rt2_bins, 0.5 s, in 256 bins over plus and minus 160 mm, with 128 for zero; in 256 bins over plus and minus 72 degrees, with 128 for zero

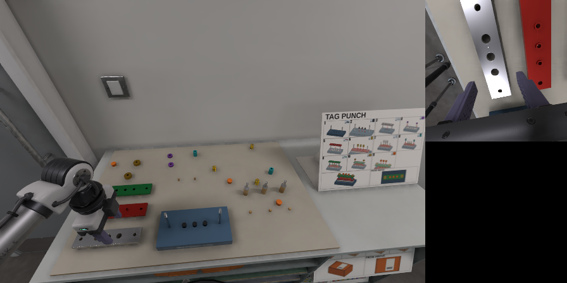R 514 257 959, -1 -4 -100, 100 -1 -1, 63. Base. Head -5 39. Camera 255 -7 1461, 78 -7 -63, -8 -100 0

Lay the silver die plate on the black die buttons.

0 128 146 108 129 128 128 108 128 128 128 128 128
